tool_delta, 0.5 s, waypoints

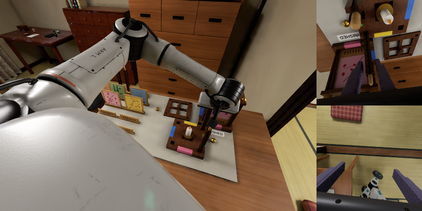R 632 123 -267, 0 100 0, -38 0 -92, 128. L 237 440 413, 18 83 53, -95 0 32, 32. Base. Head 46 45. Camera 624, 0 70 71, 100 0 0

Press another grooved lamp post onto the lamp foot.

R500500500500500500500 L477501466500500500500 B500500500 E499500
